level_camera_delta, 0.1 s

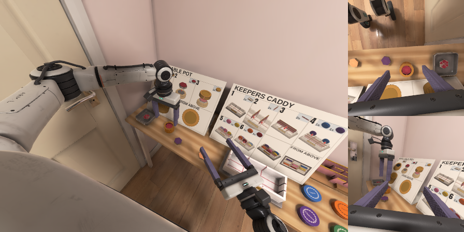R 166 445 255, -33 0 95, 94 0 33, 110. L -39 480 431, 1 100 1, -87 0 50, 100. Base. Camera 591, 0 73 69, 100 0 0

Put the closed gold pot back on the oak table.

R500500500 L496489494499500500510 B500500500
